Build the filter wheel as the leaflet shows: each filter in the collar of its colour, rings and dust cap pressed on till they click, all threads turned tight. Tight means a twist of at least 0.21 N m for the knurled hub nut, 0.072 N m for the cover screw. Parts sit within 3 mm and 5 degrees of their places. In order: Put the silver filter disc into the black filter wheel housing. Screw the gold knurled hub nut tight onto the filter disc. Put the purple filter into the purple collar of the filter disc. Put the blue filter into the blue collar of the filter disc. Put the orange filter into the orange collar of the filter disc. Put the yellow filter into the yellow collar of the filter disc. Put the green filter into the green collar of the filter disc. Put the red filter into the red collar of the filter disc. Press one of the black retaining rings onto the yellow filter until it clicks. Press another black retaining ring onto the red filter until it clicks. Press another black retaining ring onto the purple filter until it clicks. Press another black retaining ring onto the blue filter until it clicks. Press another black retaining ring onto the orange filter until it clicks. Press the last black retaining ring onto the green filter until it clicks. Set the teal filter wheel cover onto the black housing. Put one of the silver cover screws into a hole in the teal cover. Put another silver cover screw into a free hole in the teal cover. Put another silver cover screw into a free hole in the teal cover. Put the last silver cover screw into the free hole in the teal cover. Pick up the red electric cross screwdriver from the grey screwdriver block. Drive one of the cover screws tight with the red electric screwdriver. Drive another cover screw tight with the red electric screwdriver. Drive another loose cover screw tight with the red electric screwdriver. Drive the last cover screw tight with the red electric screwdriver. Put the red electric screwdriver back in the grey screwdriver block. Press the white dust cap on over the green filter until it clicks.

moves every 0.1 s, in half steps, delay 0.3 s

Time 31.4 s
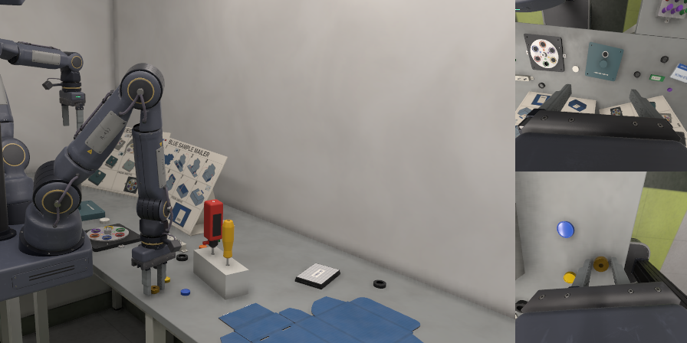C514 R436665569500600500438500422029e432529556 L336583720500600500434500575110e291514657

R498498498500500500495
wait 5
R498500500
hold
hold
hold
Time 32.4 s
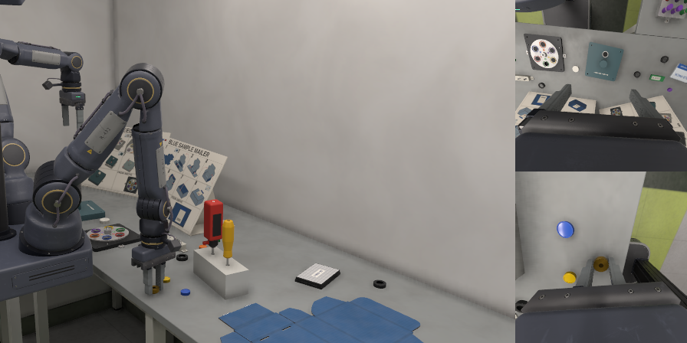C514 R436665569500600500438500422027e432529556 L336583720500600500434500575110e291514657

R498482498
R496464502500498498500
R483454521500486498500
R468454548500472500500
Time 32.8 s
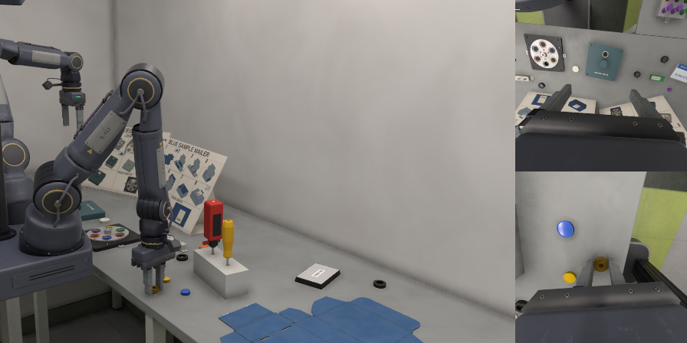C514 R436665569500600500438500422027e432529557 L336583720500600500434500575110e291514657

R456462574500462502500
R447476591500460502500
R441488597500462500500
R439492599500462500500
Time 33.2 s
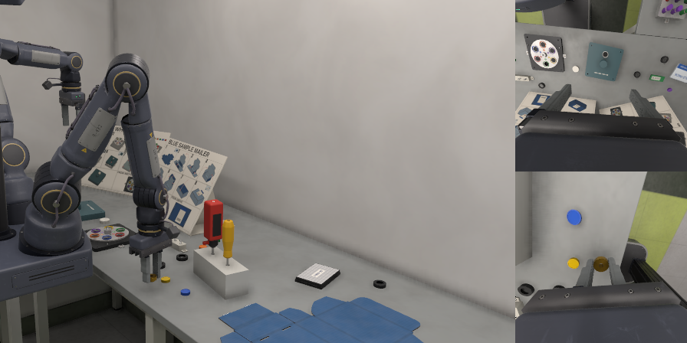C514 R433656574501600500446500416027e424523551 L336583720500600500434500575110e291514657

R439492599502462500500
R441492597502464500500
R439492599502464502500
R441492597500464502500
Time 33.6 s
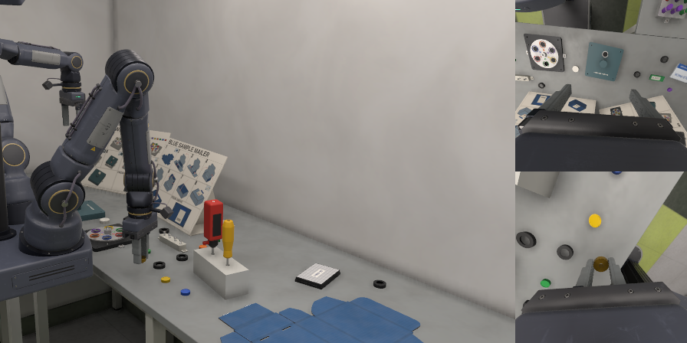C514 R421653594500600499472499404027e424523562 L336583720500600500434500575110e291514657

R441492599500462500500
R439492601502462500500
R439492599502462500500
R441492599500462502500
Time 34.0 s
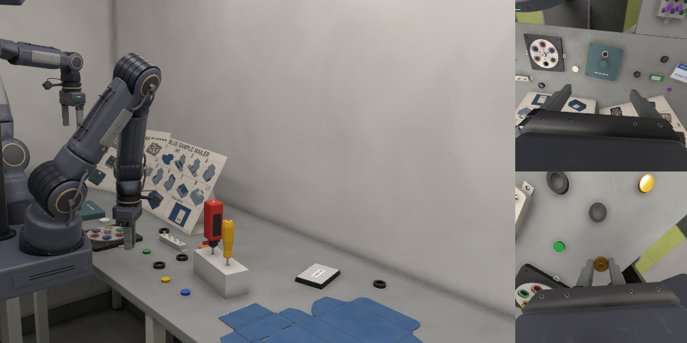C514 R409651614500600500498500400027e425525578 L336583720500600500434500575110e291514657

R443492597500464502500
R441492599502464500500
R441492599502462500500
R443496593502464500500
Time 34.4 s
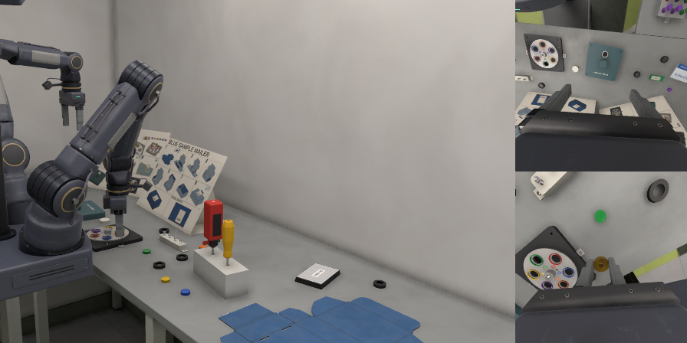C514 R396650635500600500525499403027e424531594 L336583720500600500434500575110e291514657

R454502574502472500500
R469506550502480500500
R485504525
hold
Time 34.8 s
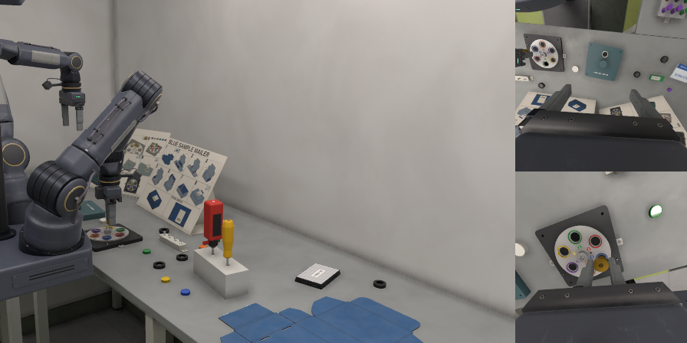C514 R384649656500600500550500413027e420538610 L336583720500600500434500575110e291514657

R500500498
R500500498500500500500
R500498498
hold
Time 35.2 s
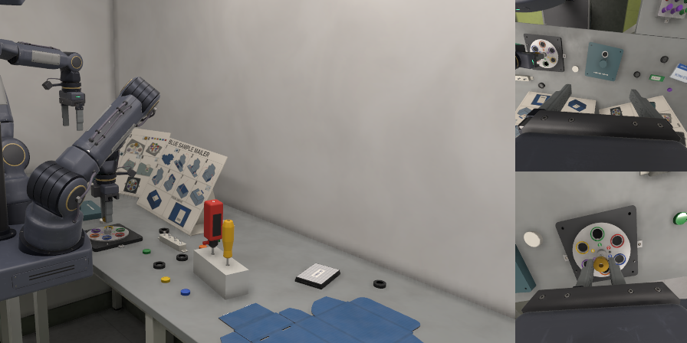C514 R380650663500600500557500418027e418542615 L336583720500600500434500575110e291514657

hold
hold
R502498496
hold
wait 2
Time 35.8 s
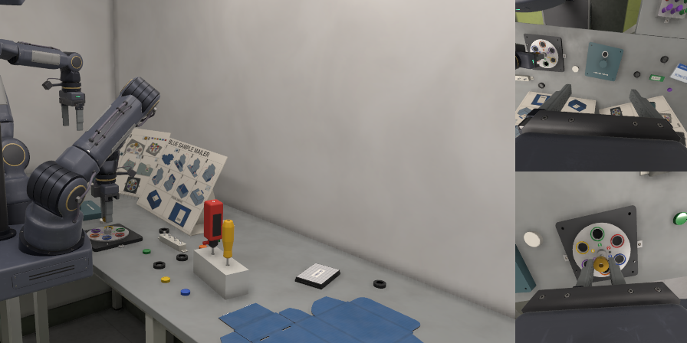C514 R380650663500600500557500418027e418542616 L336583720500600500434500575110e291514657

R500510496
R502520496
R502520498
R500514498
R500508498
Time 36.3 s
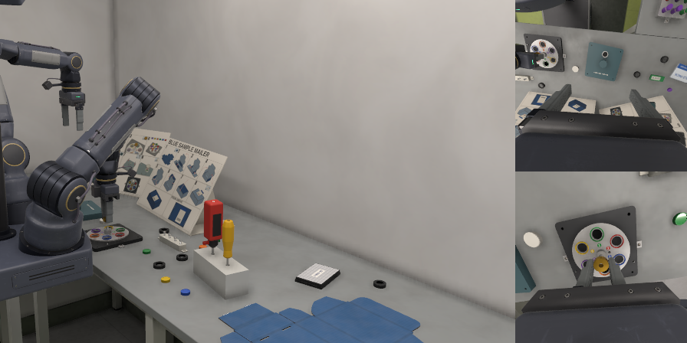C514 R380650663500600500557500418027e418542616 L336583720500600500434500575110e291514657

hold
hold
hold
R500500498
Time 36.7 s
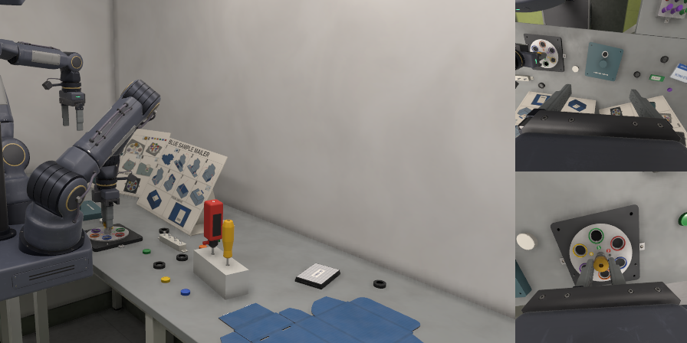C514 R380654663500600500557500418027e418544617 L336583720500600500434500575110e291514657

R500504498
R500506498
R500506498
hold
R500502498
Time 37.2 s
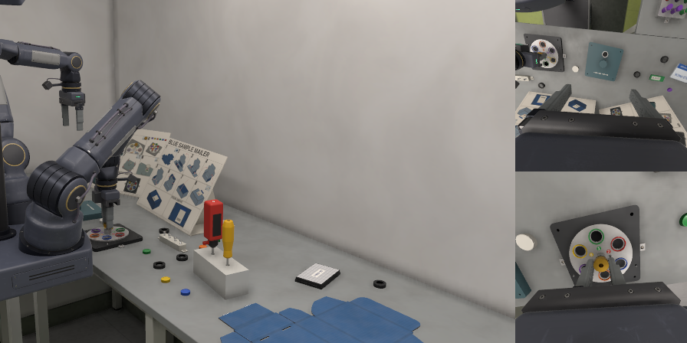C514 R380655663500600500557500418027e418544618 L336583720500600500434500575110e291514657

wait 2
R500502498500516500500
R500502498500536500500e496498502
R500502498500568500500
R500502498500594500500
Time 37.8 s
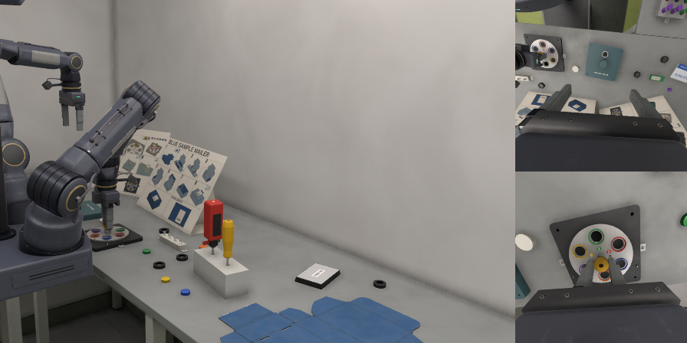C514 R380655663500600500557500418027e418545618 L336583720500600500434500575110e291514657

R500502498500610500500
R500502498500612500500
R500502498500612498500
R500502498500612498500
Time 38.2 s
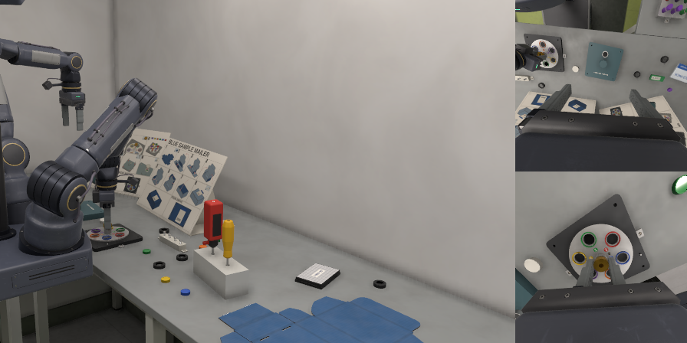C514 R380655663500600500517500401027e415542618 L336583720500600500434500575110e291514657

R500502498500612500500
R500502498502614500500
R500502498500612500500
R500502498500612500500
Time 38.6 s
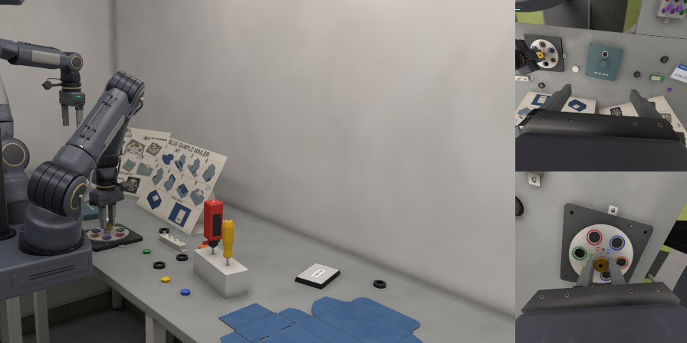C514 R380655663500600500442500419027e406538619 L336583720500600500434500575110e291514657

R500502500500614498500
R500502500500612498500
R500502500502612498500
R502500498502612500500
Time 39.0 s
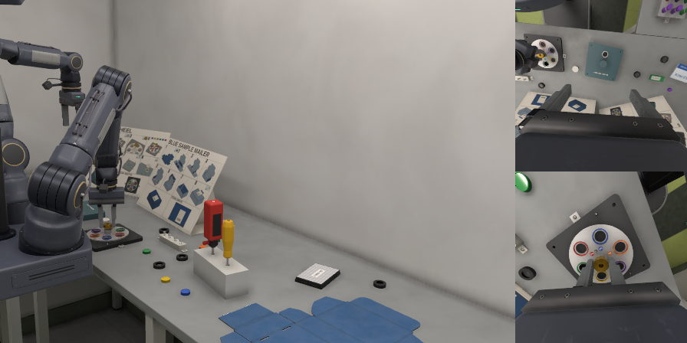C514 R380655663500600500401500486027e397534619 L336583720500600500434500575110e291514657

R502500498502612500500
R502500498500614498500
R502500498500612498500
R502500498500612498500
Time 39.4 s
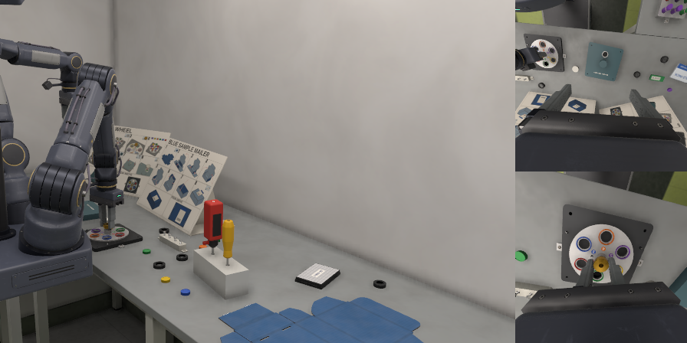C514 R380655663500600500420500561027e387532619 L336583720500600500434500575110e291514657

R502500498500610498500
R502500498500610498500
R502500498500612498500
R502500498500602498510
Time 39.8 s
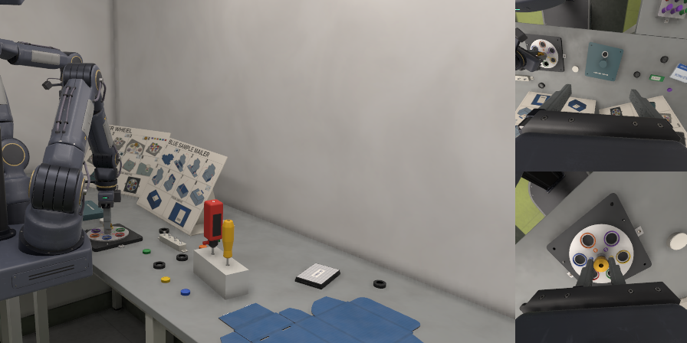C514 R380655663500600499489500599027e377532619 L336583720500600500434500575110e291514657

R502500498500552500508
R502500498500492500500
R502500498500438500500
R500500498500404500500
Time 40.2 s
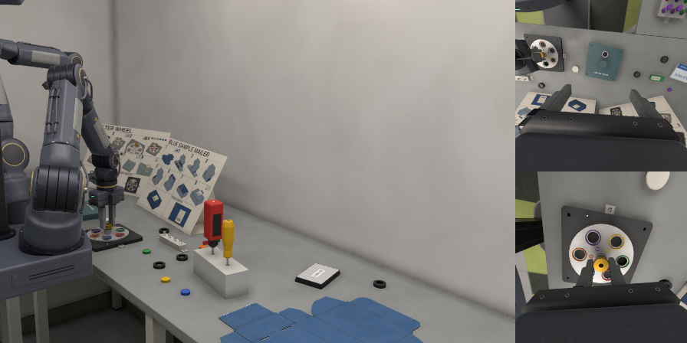C514 R380655663500600500562501578027e367533620 L336583720500600500434500575110e291514657

R500500496500390500500
R498498496500386500500
R498498498500390500500
R500498498502388500500
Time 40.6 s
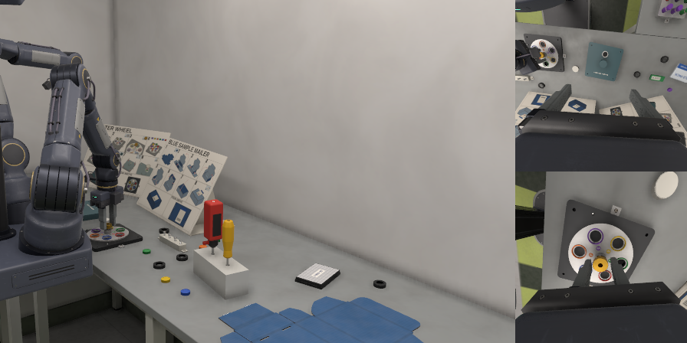C514 R381656663500600499535501594035e371533620 L336583720500600500434500575110e291514657

R500500498502388500500
R500498496500386500500
R500500496498388500500
R500500498500390500500
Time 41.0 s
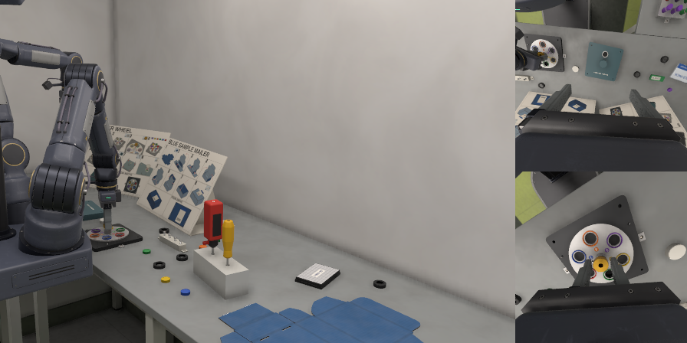C514 R380656663500600500456500590035e380532620 L336583720500600500434500575110e291514657

R500500498500390500500
R500498498500390500500e556514499
R500498498500388500500
R500498498500388502500
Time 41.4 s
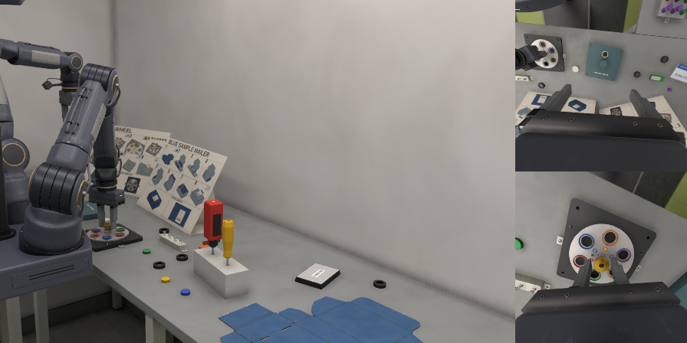C514 R380656663500600500404500529035e390533619 L336583720500600500434500575110e291514657

R500500496500388500500
R500500498500390500500
R500500496500386500500
R500498498500388500500
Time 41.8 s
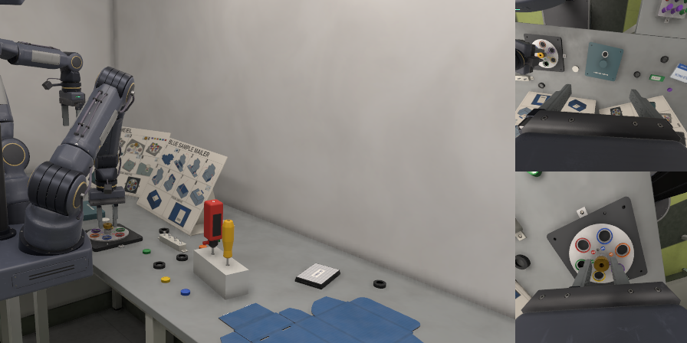C514 R380656663500600500413500451035e402536619 L336583720500600500434500575110e291514657

R500498496500388500500
R498498498500390500500
R500500498500388500500
R500500498500388500500
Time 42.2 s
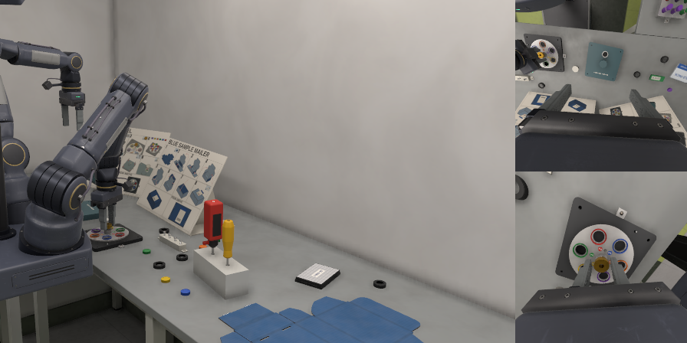C514 R381656663500600500475500403035e411540619 L336583720500600500434500575110e291514657

R500500496500388502500
R500498496500390502500
R500498498500388500500
R500498498502386500500
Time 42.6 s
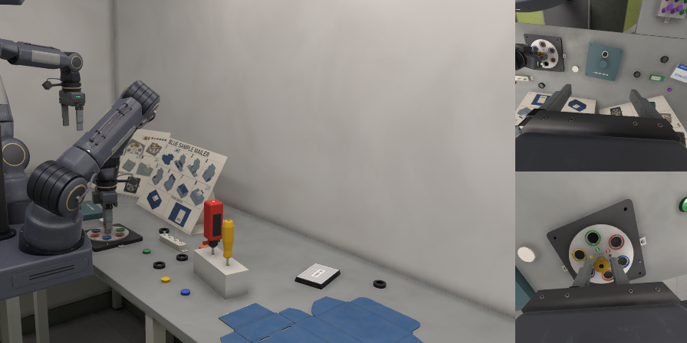C514 R380656663500600500553500415035e418545618 L336583720500600500434500575110e291514657

R498500498500388500500
R500500496500396500500
R500500498500434500500
hold
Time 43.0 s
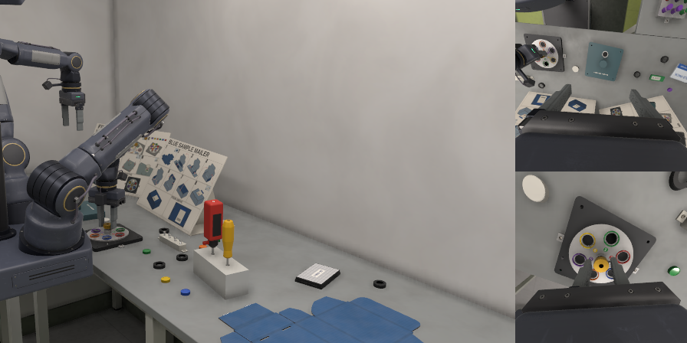C514 R380655663500600500598500479035e425551618 L336583720500600500434500575110e291514657

R500498498
hold
R500498496500502500489
R500498496500516500500
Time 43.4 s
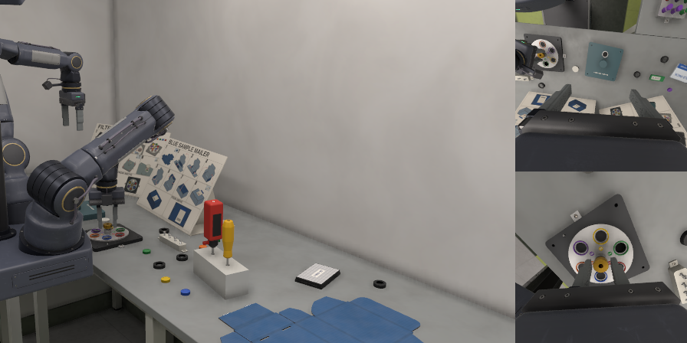C514 R380656663500600500596500528035e428554618 L336583720500600500434500575110e291514657

R500500498500534500500
R500500498500566500500
R500500498502596500500
R500500498502612500500e478478501
R500498498500612500496
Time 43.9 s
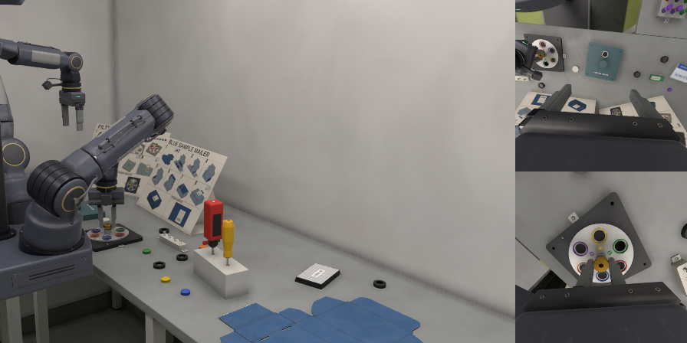C514 R380656663500600499599500517027e427553618 L336583720500600500434500575110e291514657

R500498498500614500500
R500498498500612500500
R500498498500612500500
R500498498500614498500
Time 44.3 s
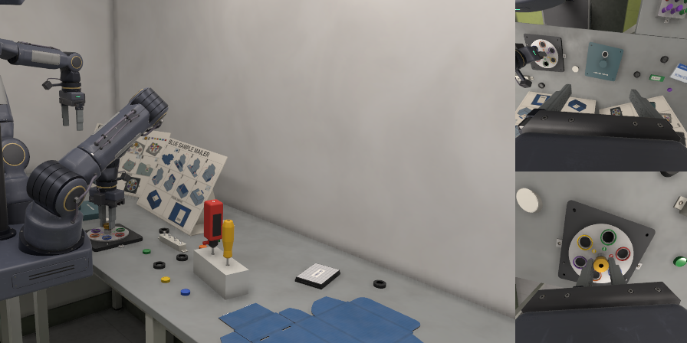C514 R380656663500600500585500447027e423549618 L336583720500600500434500575110e291514657

R500498498500612498500
R500498498500612500500
R500498498500612500500
R500498498500612500500
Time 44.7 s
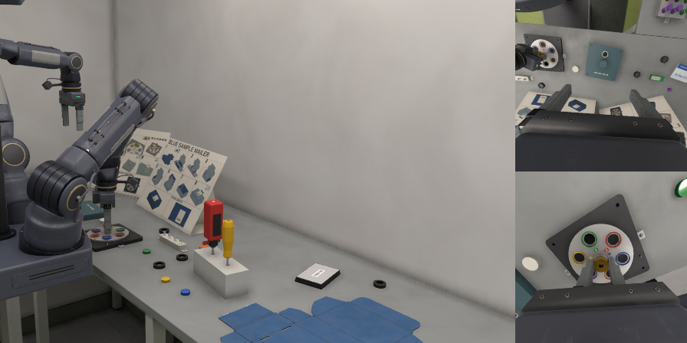C514 R380656663500600500520500402027e415543618 L336583720500600500434500575110e291514657

R500498498500612498500
R500498498500610498500
R500498498500610500500
R500498498500614500500
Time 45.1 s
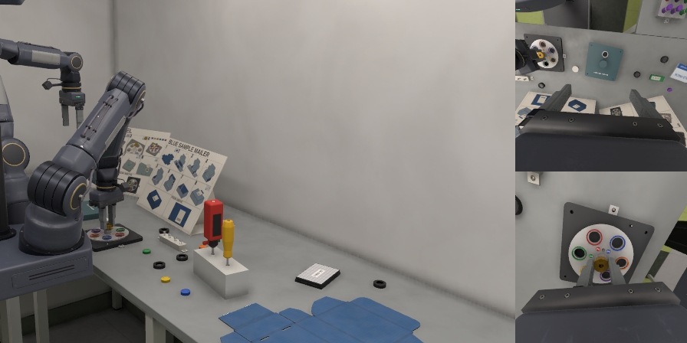C514 R380656663500600500442500418027e407538619 L336583720500600500434500575110e291514657

R500498498500610500500
R500498498500610500500
R500498498500612500500
R502498498500612500500
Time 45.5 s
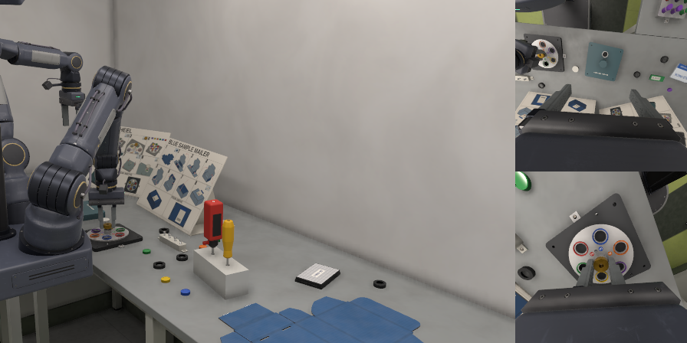C514 R380656663500600500401500485027e397534619 L336583720500600500434500575110e291514657

R502498498500610498500
R502498498500612498500
R502498498500612498500
R502498498500612498500
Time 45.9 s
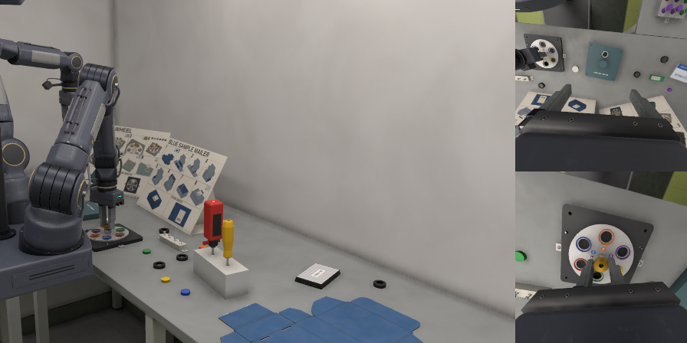C514 R380656663500600500420500560027e388533619 L336583720500600500434500575110e291514657

R502498498500610498500
R502496498500612498500
R502496498500612498500
R502496498500602498510
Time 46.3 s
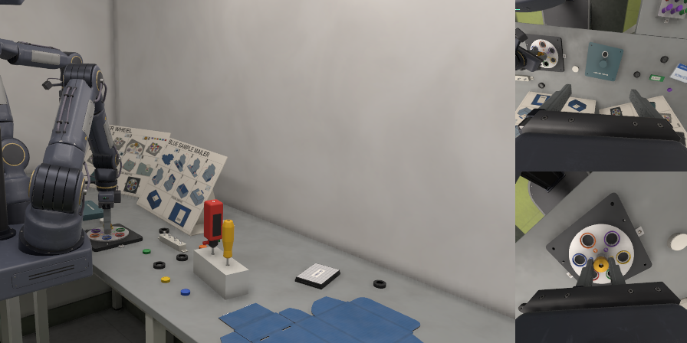C514 R380656663500600500489500599027e377532620 L336583720500600500434500575110e291514657

R502498498500552500508
R502498498500490500500
R502498498500436500500
R500500496500404498500
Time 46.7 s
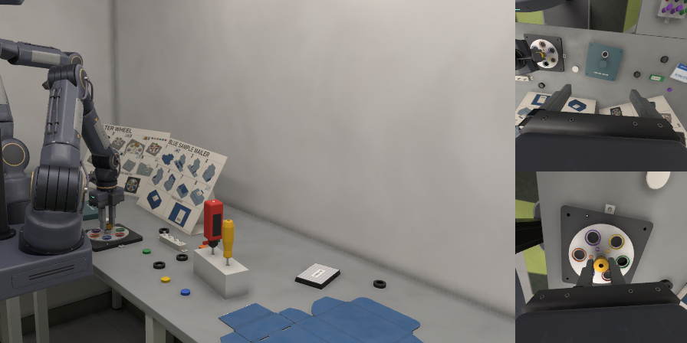C514 R380656663500600500562500578027e367533620 L336583720500600500434500575110e291514657

R500500496500388500500e554494499
R498500496500388500500
R500498498500390500500
R500500496500390500500
